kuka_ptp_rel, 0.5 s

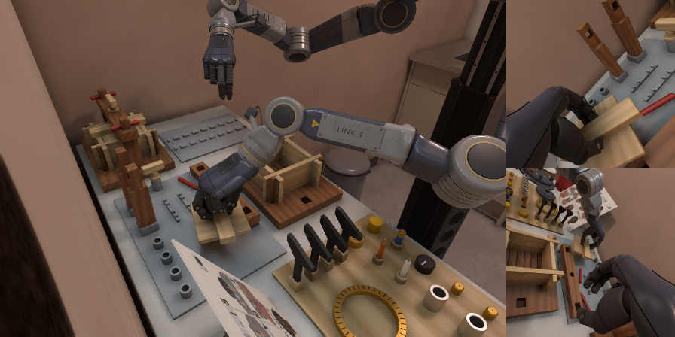R joints 44 68 -49 69 91 -88 -52, 573 -217 218, 8 16 -98, 36 92 18, 30, tips 15 24 124, 23 69 125, 6 69 125, -10 40 66, -22 39 60. L joints 16 67 -70 62 32 -63 44, 688 80 98, 9 1 -100, -100 3 -9, 24, tips 14 -26 124, 23 -65 126, 6 -65 125, -9 -40 58, -21 -40 53. Torso joints 585. Base. Camera 788 543 549, -29 -75 -59, -93 36 0

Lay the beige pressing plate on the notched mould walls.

R: PTP_REL {A1 2.74, A2 2.79, A3 2.80, A4 -5.81, A5 -1.34, A6 2.33, A7 1.93}
R: GRIP(29.9)
L: PTP_REL {A1 5.76, A2 0.32, A3 -0.01, A4 15.19, A5 11.91, A6 -1.98, A7 -16.26}
L: GRIP(9.3)
L: SET_ring({ring_x -0.7, ring_y -1.2, ring_z -2.1})
L: SET_little({little_x -0.8, little_y -1.8, little_z -1.7})
